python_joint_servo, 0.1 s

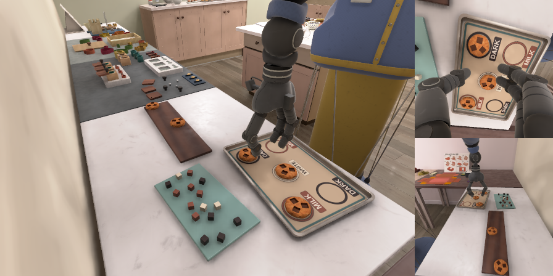R joints 108 25 -116 109 -67 9 8, 709 -62 854, 0 0 -100, -96 27 0, 56, tips 0 -40 176, 15 38 178, -15 38 178. Torso joints 619. Camera 1164 145 1219, -60 -55 -58, -66 75 -5
arm.servo_j([1.885, 0.432, -2.032, 1.903, -1.171, 0.165, 0.141])
arm.gripper.move(0.056)
arm.move_thumb(0.000, -0.040, 0.176)
arm.move_index(0.015, 0.038, 0.178)
arm.move_middle(-0.015, 0.038, 0.178)
torso.move(0.619)

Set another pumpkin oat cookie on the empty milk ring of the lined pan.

arm.servo_j([1.897, 0.528, -2.052, 1.933, -1.180, 0.154, 0.072])
arm.gripper.move(0.057)
arm.move_thumb(0.000, -0.040, 0.177)
arm.move_index(0.015, 0.039, 0.178)
arm.move_middle(-0.015, 0.039, 0.178)
